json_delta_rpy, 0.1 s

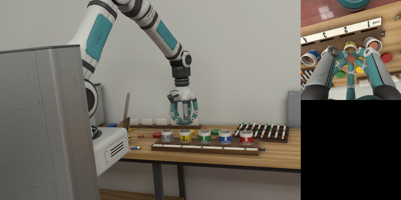R 558 -166 103, 0 1 -100, 91 41 1, 23, tips 0 -20 146, 20 -7 144, 12 16 145, -11 15 146, -17 -6 144. Base. Camera -591 -510 427, 91 38 -18, 37 -92 -9

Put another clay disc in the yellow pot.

{"arm": {"position": {"x": 0.0, "y": -0.5, "z": -5.6}, "grip": 0.05}}
